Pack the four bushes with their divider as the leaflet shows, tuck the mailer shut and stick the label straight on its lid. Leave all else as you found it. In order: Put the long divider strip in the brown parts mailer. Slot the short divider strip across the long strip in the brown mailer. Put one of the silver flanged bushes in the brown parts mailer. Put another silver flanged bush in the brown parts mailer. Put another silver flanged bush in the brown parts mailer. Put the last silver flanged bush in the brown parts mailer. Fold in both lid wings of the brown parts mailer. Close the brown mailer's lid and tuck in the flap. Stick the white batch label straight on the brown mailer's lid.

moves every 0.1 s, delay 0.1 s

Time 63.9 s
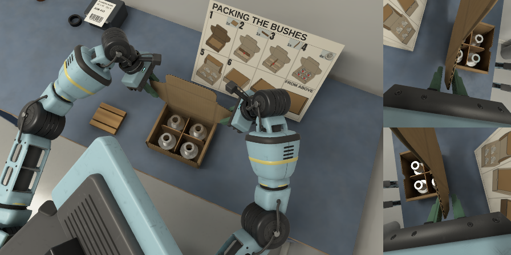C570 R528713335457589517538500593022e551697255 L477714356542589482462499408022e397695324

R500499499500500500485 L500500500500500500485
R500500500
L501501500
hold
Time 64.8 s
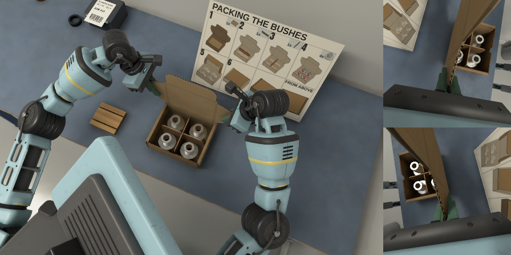C570 R527713334459589520543500590005e553698253 L477714356543589485467500406004e394696325

R497500496500517500500 L498499496500482500500
R497500497500518500500 L499499496500482500500
R497500497500519500500 L500500495500482500500
R496500497500519500500 L500500495500481500500
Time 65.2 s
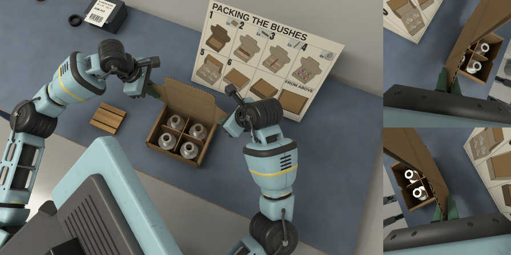C570 R526713333466589530565500576006e558700248 L476714354545589497493501400005e388698326

R496500497500519500500 L500499495499481500500
R495500498500518500500 L501499495499481500500
R495500498500518500500 L502499495500481499500
R495500498500519500500 L502500495500482500500
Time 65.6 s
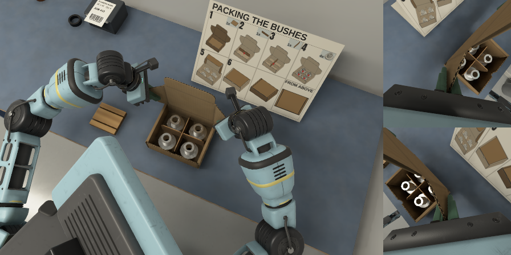C570 R525713331475589538584500555005e560700245 L476714352544589510522500402005e385697326

R495500499500519500500 L502500496500482500500
R495499499500519500500 L502500496500481500500
R495499499500519500500 L502500496500481500500
R495499499500519500500 L503500496500481500500
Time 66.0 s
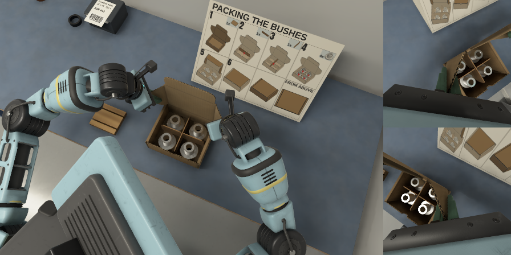C570 R523713330487589543596500528005e561699245 L477714350540589522548500412005e386695326

R495500500500518499500 L503500496500481500500
R495500500500518499500 L504500496499482500500
R495500500500519500500 L504500496499482501500
R495500500500519500500 L504501497500481501500
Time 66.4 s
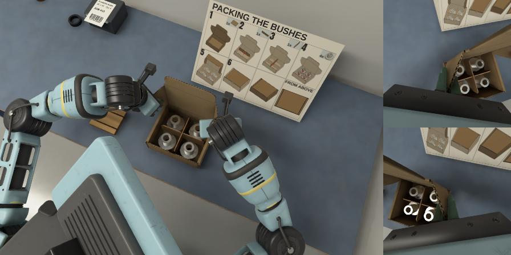C570 R521713330500589546600500501005e559697247 L478714349532589532571500429004e390693325

R495500500500519500500 L504501497500481500500
R495500500501518499500 L503501496501482499500
R495501499503517498500 L503501495504482498500
R494502498507516498500 L502503494507484496500
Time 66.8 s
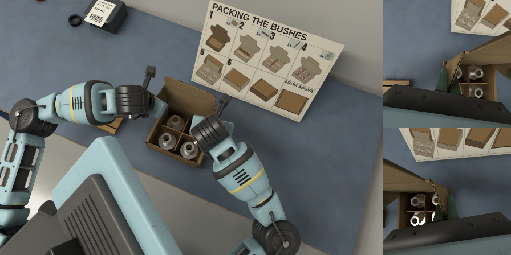C570 R519713330513588545596500473005e556695250 L480714347523588541587500452004e395691324

R494503496511513497495 L501504493510487495495
R496505495513509495500 L499505493512491494500
R497506494515506494500 L498506493515495494500
R497507493516503493500 L496507493516498493500
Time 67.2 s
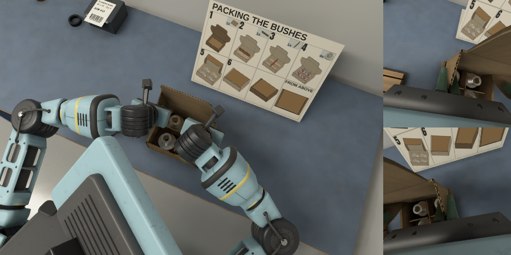C570 R516715328526578557590501457002e558698248 L480716344521578559594499467002e394692324

R498508492516500492500 L496508493516500493500
R499509493516499492500 L496508494517500493500
R499509494516499492500 L496509495517500493500
R500510494516500492500 L496509495516501494500
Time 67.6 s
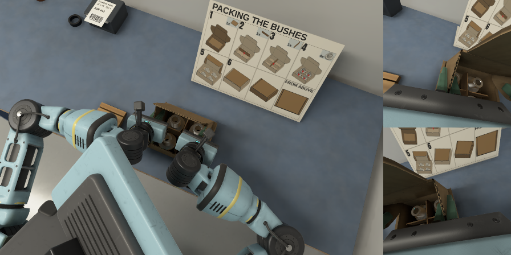C570 R515718325533557575591503458002e562703243 L479719341529557577594498466002e390696325

R500510495515500492500e504511494 L497509496516500494500e499500501
R500509495514500493500 L497509496514500494500e500492499
R500508496511501494500 L497507496511500496500e502488498
R501505498505501497500 L498504498505500498500e503491498
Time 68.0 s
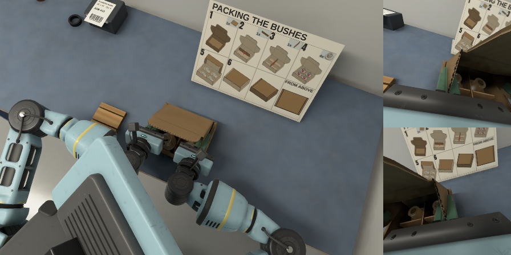C570 R514722323536534587592503460002e564708241 L478723339535534587593498464002e390694325

R501502499501501499500 Le501496499
L499501500499499500500
hold
hold
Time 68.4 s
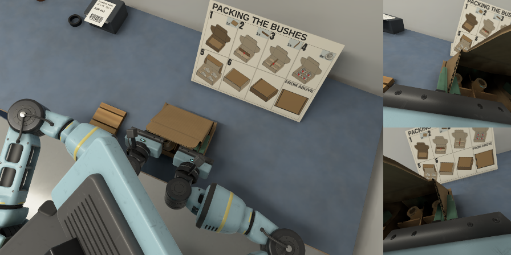C570 R514722323537531588592503460002e564709241 L478724339535531588593498464002e391693325

R502501500500501500514
R502501500499501500512
hold
hold
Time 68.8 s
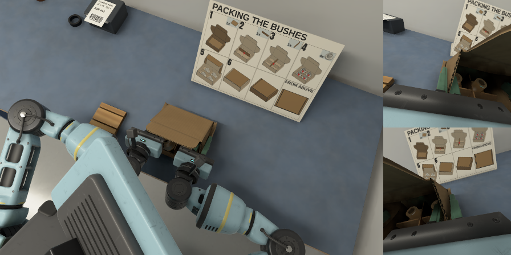C570 R515723322538531587592502460014e564709241 L478724339535531589593498464002e391693325

R499499499
R495495490496500502500
R490490479491499504500
R487486471487499505500
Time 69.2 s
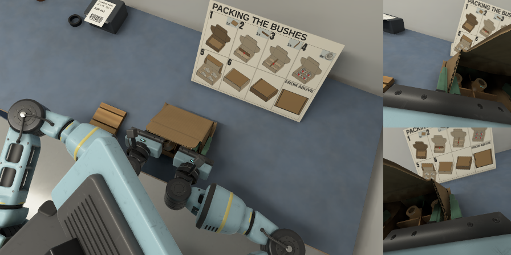C570 R513721319537536586592502460014e564706241 L478724339535531588593498464002e391693325

R487484468485499506500
R491483472485497503500
R499481478487495499500
R511479487491492494500e510481481
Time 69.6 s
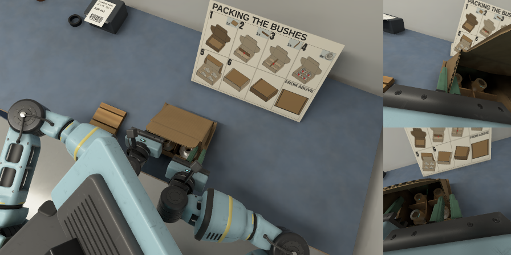C570 R509714307532555578593498463014e564699240 L478724339535531588593498464002e391693325

R520477495493488491500e514484472
R521476500494487489500e513487472
R518475503495487488536e509490479
R512477504495487488500e505491486
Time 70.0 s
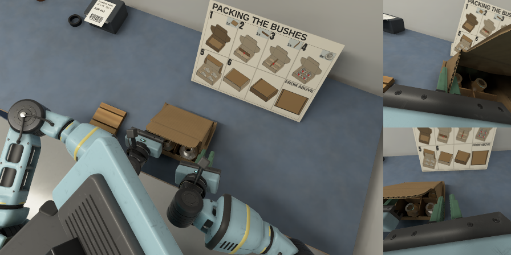C570 R517704305527558577596481480014e569693229 L478724339535531588593498464002e390693325

R506479505495487489500e502489491
R502479507495487489500e499490498
R499479508495487488500e497489502
R497479509495487488500
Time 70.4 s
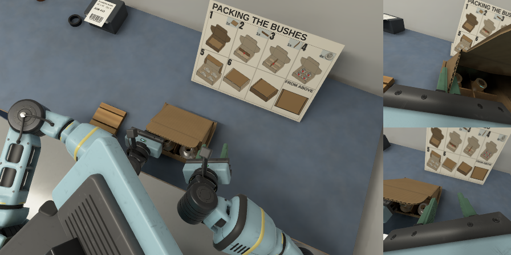C570 R519694307522560577593464502050e569688227 L478724339535531588593498464002e391693325

R497479509495487488500
R495480509495487488500
R492483510495487488500
R487487511495487489500
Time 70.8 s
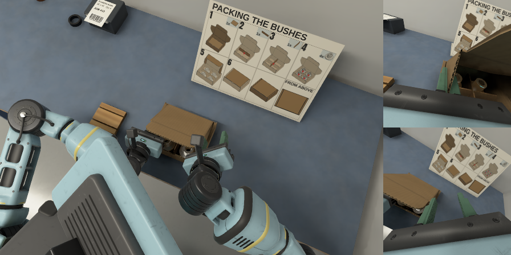C570 R517686311518562576582448523050e566683231 L478724339535531588593498464002e391693325

R482491512495487489500
R475498513495487488500
R469503514495487488500
R466506514495487488500
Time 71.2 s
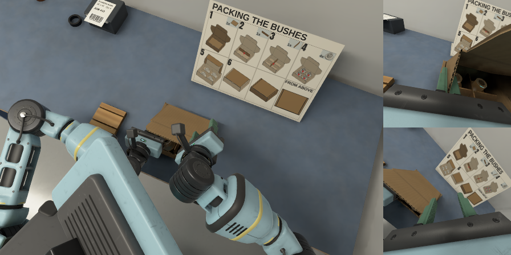C570 R508683316514565575566437542050e559678239 L478724339535531589593498464002e391693325

R466507514495487489500e479489521
R470507513496488490500
R476505510497491492500
R486503505498495496500
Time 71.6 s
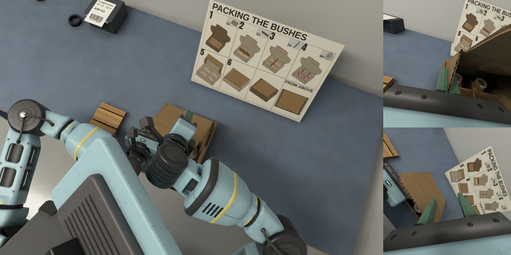C570 R494686322512568572545431557050e551675247 L478724339535531589593498464002e391693325

hold
R500500500
hold
hold
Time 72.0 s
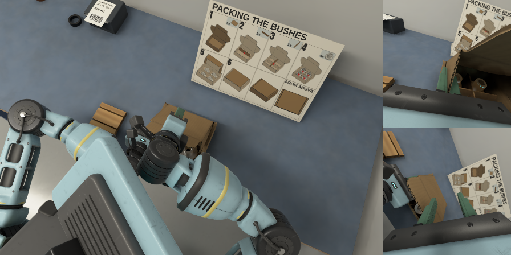C570 R492686323511569572542431559050e550675248 L478724339535531588593498464002e391693325

R497507493
R494515487500499500500
R493519486
R494521488
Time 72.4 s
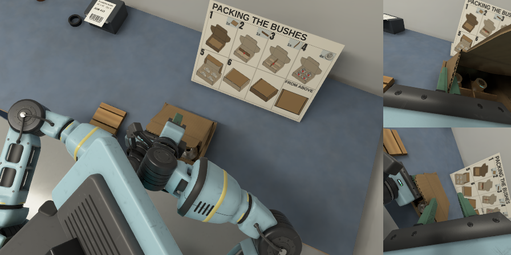C570 R490691318511568572542431559050e552677247 L478724339535530589593498464002e391693325

R495524490 L500500501499500500500
R496524493
R498516495 L500499501
R499508497
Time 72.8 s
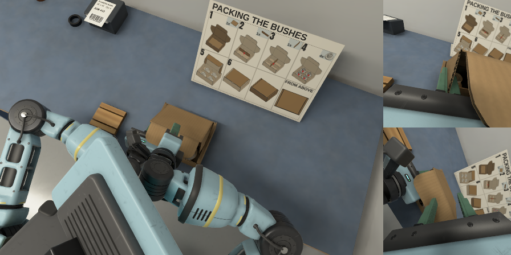C570 R489699315511568573542431558050e553680248 L478724339536529589593498463002e391693325

hold
hold
L500500501498500501514
L500500501498500501510
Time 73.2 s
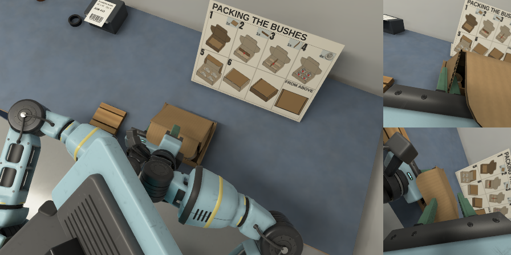C570 R489699315511568573542431559050e553680248 L478724339536530589593498463002e390693325

hold
hold
L499499498
L494496485e504486496
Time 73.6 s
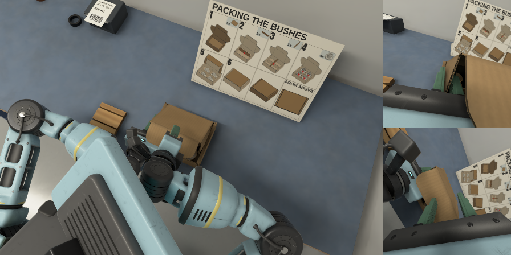C570 R489700315510568572542431559050e553680248 L477724339535531588593498464012e390693325

L489493471e507473493
L485492463495500502500e506476493
L483494464491501505500e500485496
L484495477492506507500
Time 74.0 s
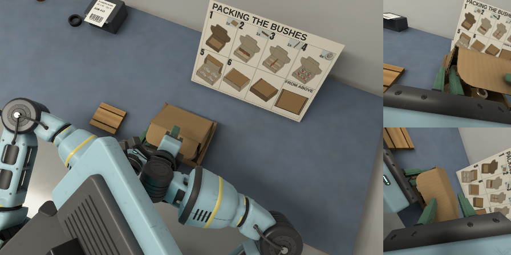C570 R489700315510569572542431559050e553680248 L471720324535538586593498463012e392684322

L486498493494511507500
L486499504495515506500
L487500509497517506500
L489500512498518506500
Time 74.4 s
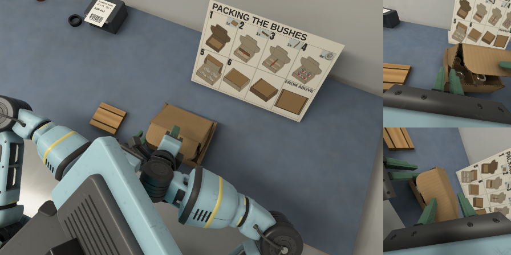C570 R489700315510569572542431559050e553680248 L465720324547547574583504445012e374683323

L492499514497518506488
L495498515497518507500e457502493
L497498515498518507500e464501492
L499498516498518506500e472501492
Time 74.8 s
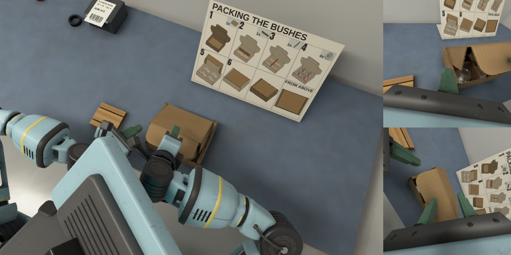C570 R489700315510569572542431559050e553680248 L463719330560556558564509424000e356685321

L501498517497518506500
L502497518497518506500
L503496518498518506500
L505496518498518506500
